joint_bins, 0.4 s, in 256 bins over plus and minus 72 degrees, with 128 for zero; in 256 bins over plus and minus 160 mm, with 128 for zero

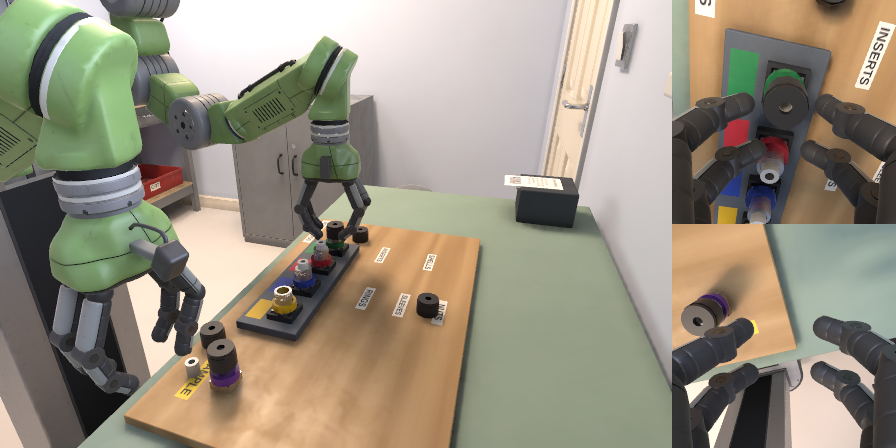R joints 12 -34 95 50 123 144 -145, 444 -272 108, 0 0 -100, -24 -97 0, 40, tips 18 -28 147, 18 28 147, -18 28 147, -18 -28 146. L joints -13 -11 64 62 64 -153 -93, 487 105 79, 0 0 -100, 98 17 0, 40, tips 19 28 146, 18 -28 146, -18 -21 145, -18 20 145. Torso joints 738. Base. Camera 729 -501 374, -33 85 -40, 94 35 -2

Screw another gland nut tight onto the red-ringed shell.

128 128 128 128 128 128 128 80 128 128 128 128 128 128 128 128 128 128 128 128 130 127 138 120 131 124 139 74 128 127 129 128 129 128 128 127 128 128 129 128 128 128 128 128
